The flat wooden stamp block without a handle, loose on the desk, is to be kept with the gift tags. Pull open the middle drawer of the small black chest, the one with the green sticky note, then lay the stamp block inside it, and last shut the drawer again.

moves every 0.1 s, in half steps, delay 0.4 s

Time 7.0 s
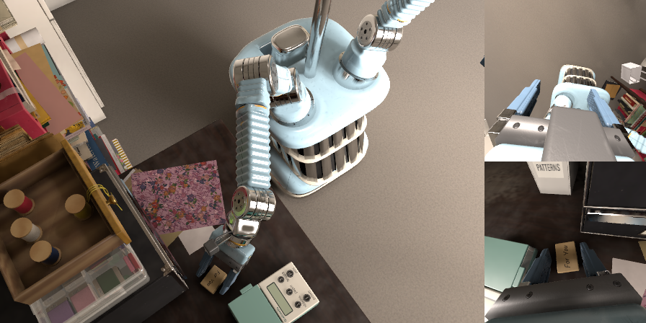C564 R478753294458571444420499560050e506708407 L663719427500600500416500446094e643699494

hold
R504486505
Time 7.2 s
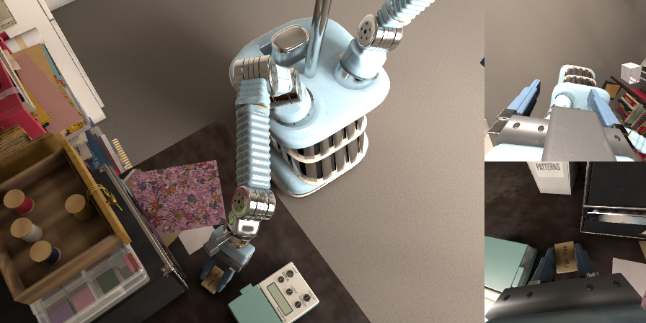C564 R478753294457571444420499560037e506708407 L663719427500600500416500446094e643699494

R512474511
R527464521
R542466533
R557472543
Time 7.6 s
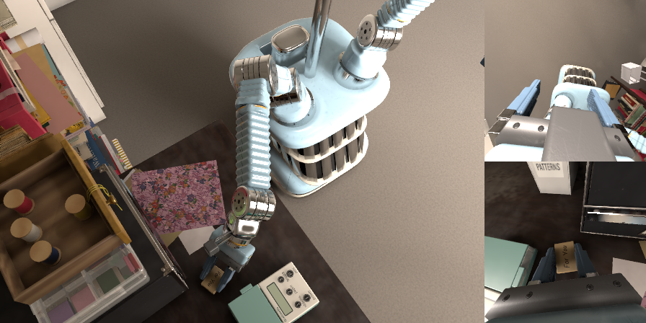C564 R478753294458571444420500560037e506708407 L663719427500600500416500446094e643699494

R568478552500502500500
R575488554
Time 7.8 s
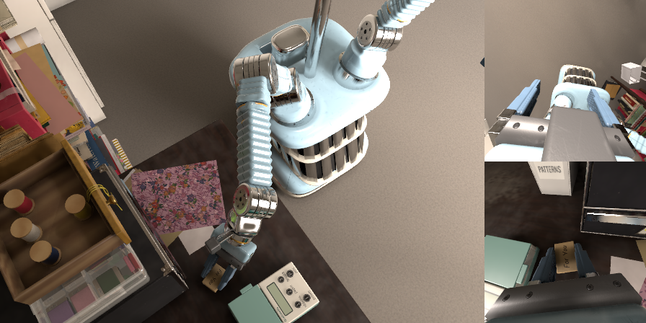C564 R480750295457571444420499560037e507708408 L663719427500600500416500446094e643699494

R573496555500502500500
R570506551
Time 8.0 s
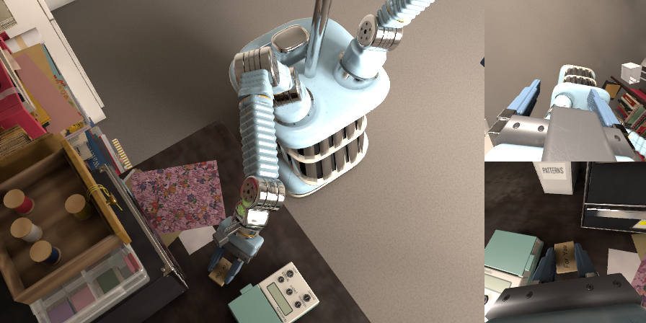C564 R484747298457571444420499560037e507706411 L663719427500600500416500446094e643699494

R565512549
R552520538
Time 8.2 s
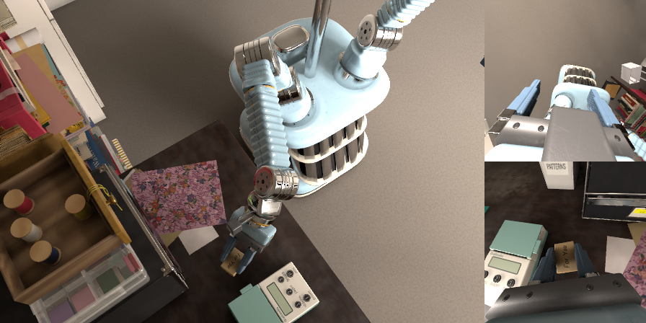C564 R492746304457570444420500560037e507704415 L663719427500600500416500446094e643699494

R538524528
R522524516
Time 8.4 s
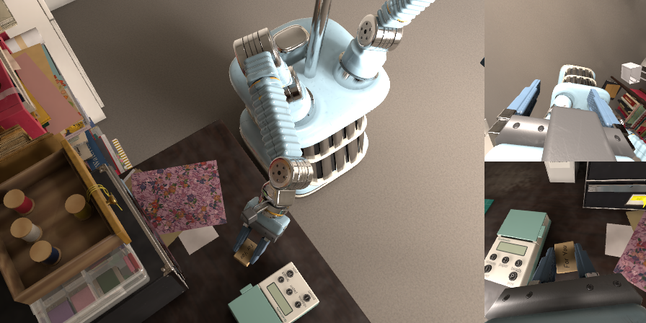C564 R499746309457570444420500561037e507702420 L663719427500600500416500446094e643699494

R511518509
R504508505
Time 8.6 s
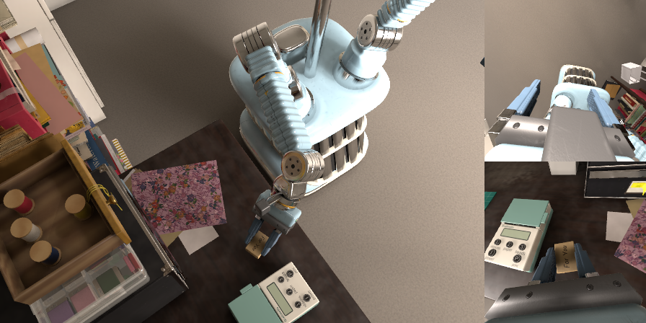C564 R506748314457570444420500561037e507701423 L663719427500600500416500446094e643699494

R501502502500500500521
hold
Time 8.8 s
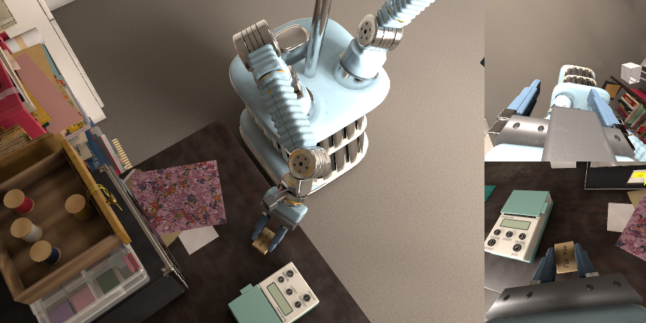C564 R509751316457570444421499561037e507700424 L663719427500600500416500446094e643699494

R501498502
R501496504
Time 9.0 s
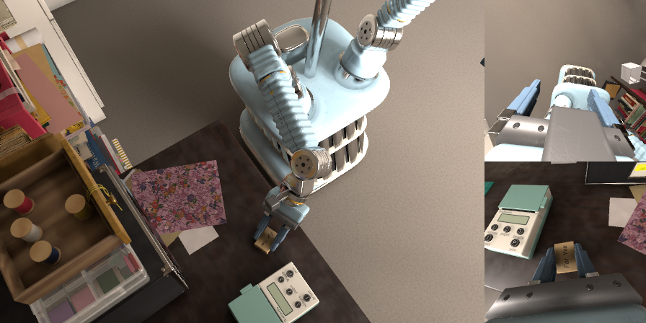C564 R510752317457571444421499561037e507700424 L663719427500600500416500446094e643699494

hold
hold
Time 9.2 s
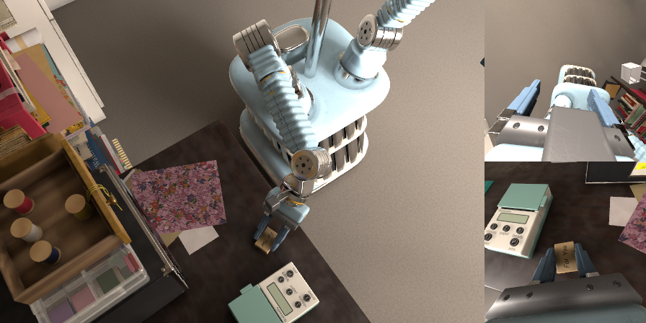C564 R510753317457571444421499561045e507700424 L663719427500600500416500446094e643699494

hold
hold
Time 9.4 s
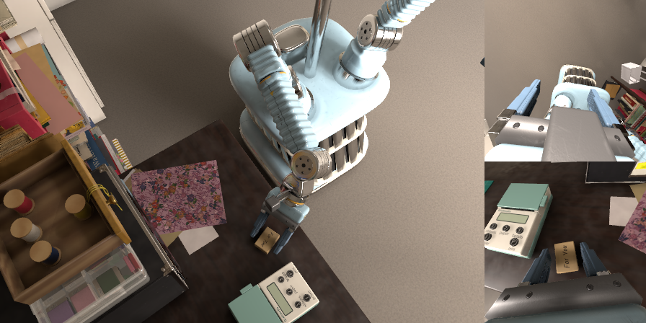C564 R510753317457571444421499561058e507700424 L663719427500600500416500446094e643699494

hold
R499482504
R498466507
R490446516497502499500
R476434524492508496500
